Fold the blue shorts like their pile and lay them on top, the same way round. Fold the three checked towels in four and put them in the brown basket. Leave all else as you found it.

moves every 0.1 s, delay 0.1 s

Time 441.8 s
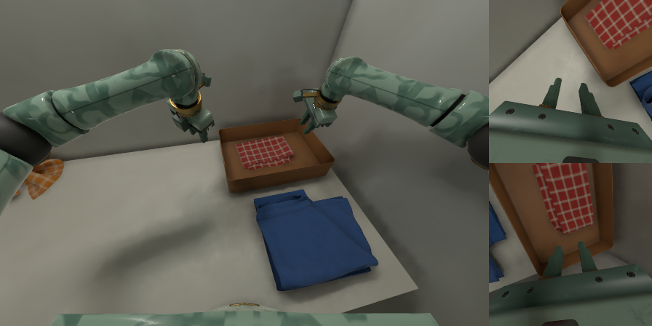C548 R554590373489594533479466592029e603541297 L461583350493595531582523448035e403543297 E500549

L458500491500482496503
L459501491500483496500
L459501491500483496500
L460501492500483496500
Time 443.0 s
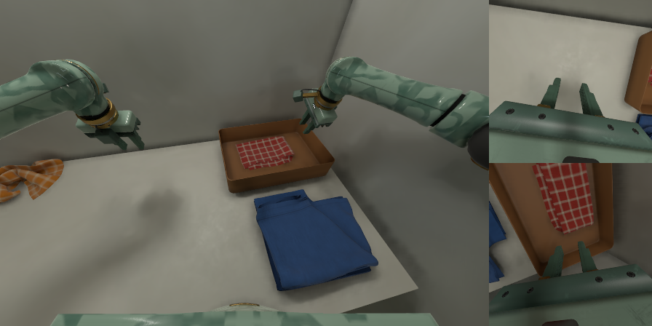C548 R554590373489594533479466592029e603541297 L413586340491596527599505516038e374542269 E500549

L474503496501489498500
L476504496501490498500
L478504496500491498500
L486502497500494498500
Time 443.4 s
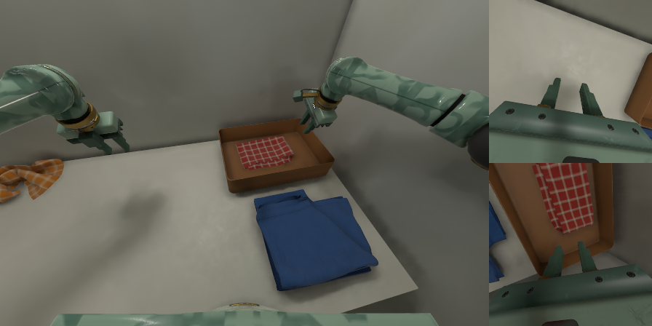C548 R554590373489594533479466592029e603541297 L402587338490596526595501532038e371542262 E500549

L495500499
hold
hold
hold
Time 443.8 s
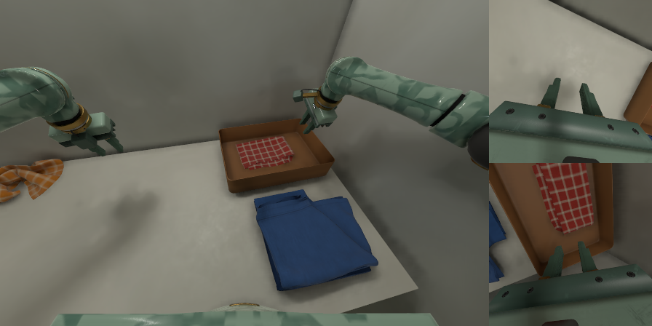C548 R554590373489594533479466592029e603541297 L399588337490596526593500537038e370542260 E500549

hold
B499501501
B496505502
B492511505
B488517508
